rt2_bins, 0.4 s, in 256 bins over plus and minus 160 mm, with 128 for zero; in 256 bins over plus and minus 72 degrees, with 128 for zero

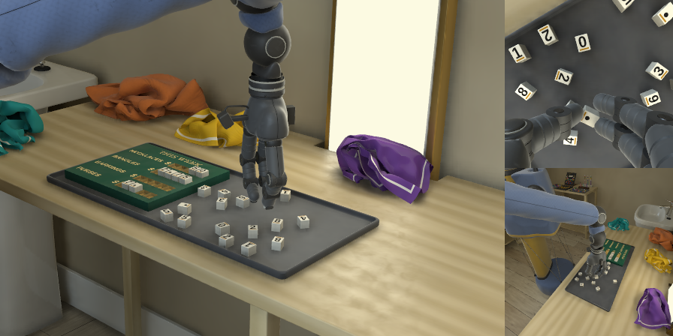R 527 -595 67, 0 -1 -100, 81 58 -1, 11, tips 0 -18 177, 15 14 177, -15 18 178. Base. Camera -769 -947 629, 90 26 -36, 29 -96 2

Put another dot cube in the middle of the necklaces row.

0 166 177 128 129 128 109 255 128 128 128 128 128 128 128 128 128 128 128 128
